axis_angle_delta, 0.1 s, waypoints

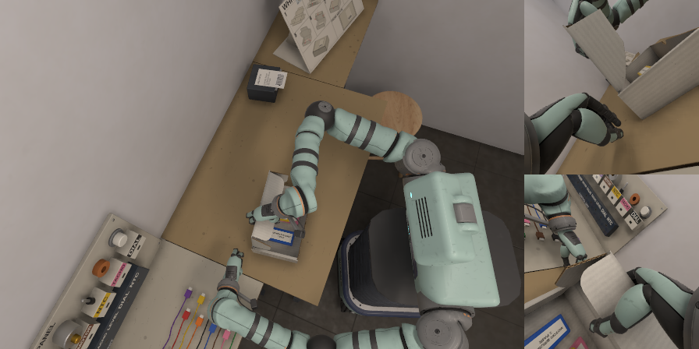R 560 -57 986, 4 0 -100, 100 1 4, 51, tips 13 5 104, 18 70 105, 3 68 105. L 643 37 862, -6 -41 -91, -3 91 -41, 3, tips 12 -32 104, 18 -47 106, 3 -47 105. Base. Camera 483 184 1977, 8 -37 -93, -100 -4 -8

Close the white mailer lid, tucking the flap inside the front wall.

right position: -0.6 0.1 0.0; rotation: -0.35 -0.57 0.75 0.4; gripper: 5.5; thumb: 0.0 -0.2 0.0; index: 0.0 0.3 0.0; middle: 0.0 0.2 0.0
left position: 0.0 0.0 0.0; rotation: -0.20 0.24 -0.95 0.5; gripper: 0.2; thumb: 0.0 0.0 0.0; index: 0.0 0.0 0.0; middle: 0.0 -0.2 0.0
base: 0.0 0.0 0.0
